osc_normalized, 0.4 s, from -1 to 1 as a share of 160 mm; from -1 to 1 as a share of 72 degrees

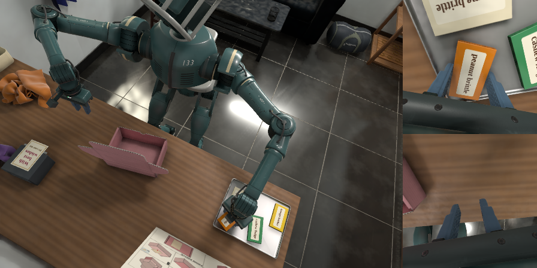R 380 -287 143, 0 -1 -100, 2 -100 1, 34. L 539 425 19, 1 1 -100, 53 85 1, 55. Base. Camera 770 269 974, -49 -7 -87, -33 94 11

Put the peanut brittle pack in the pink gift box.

[0.000, 0.000, 0.000, 0.000, 0.000, 0.000, 0.38, -0.038, -0.050, 0.190, 0.000, 0.001, -0.013, 0.14, 0.000, 0.000, 0.000]
